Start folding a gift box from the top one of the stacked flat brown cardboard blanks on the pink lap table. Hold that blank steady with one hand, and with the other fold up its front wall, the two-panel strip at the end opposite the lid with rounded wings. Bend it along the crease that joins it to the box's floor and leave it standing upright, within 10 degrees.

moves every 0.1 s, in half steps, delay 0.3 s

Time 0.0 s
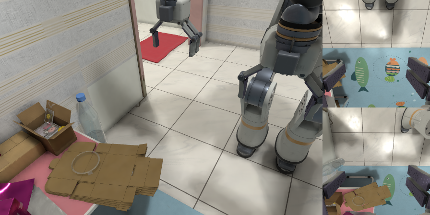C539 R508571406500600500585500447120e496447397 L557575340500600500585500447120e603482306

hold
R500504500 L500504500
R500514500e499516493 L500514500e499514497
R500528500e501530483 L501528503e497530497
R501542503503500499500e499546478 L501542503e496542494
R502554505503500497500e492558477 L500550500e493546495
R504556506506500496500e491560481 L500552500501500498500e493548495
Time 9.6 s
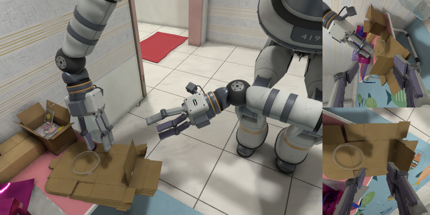C539 R451607351515593466597479486053e490506375 L495603358407535489528588538078e603577325

hold
hold
hold
hold
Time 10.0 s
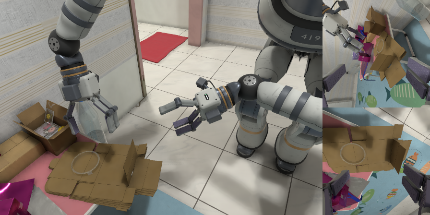C539 R450600353515593466597479486115e491500376 L500601358407535488528588538120e606578323

hold
hold
hold
hold
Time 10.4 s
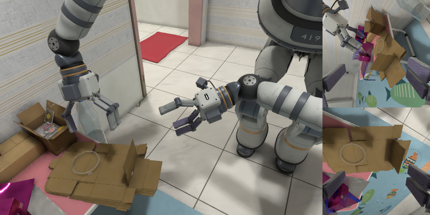C539 R450600353515593466597479486120e491500376 L500601358407535488528588538120e606578323

hold
hold
hold
hold
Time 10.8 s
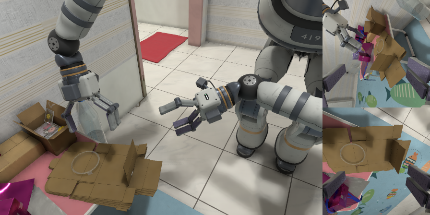C539 R450600353515593466597479486120e491500376 L500601358407535488528588538120e607578323

done
